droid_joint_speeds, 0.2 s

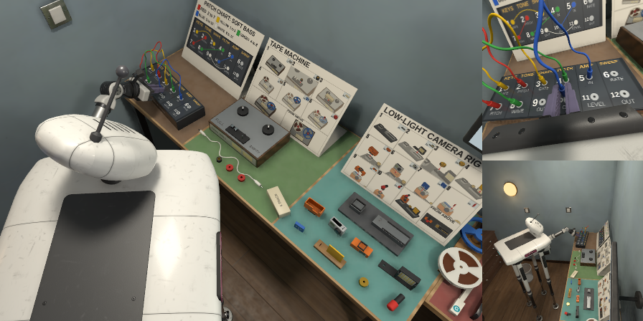R joints -65 72 71 95 81 56 28, 867 44 105, 56 -65 -52, -76 -65 0, 11. Torso joints 509. Base. Camera -247 -257 1129, 58 -2 -82, -5 -100 -1

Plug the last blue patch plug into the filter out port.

[0.00, 0.00, 0.00, 0.00, 0.00, 0.00, 0.00, 1.00, 0.000, 0.000, 0.000, 0.00]
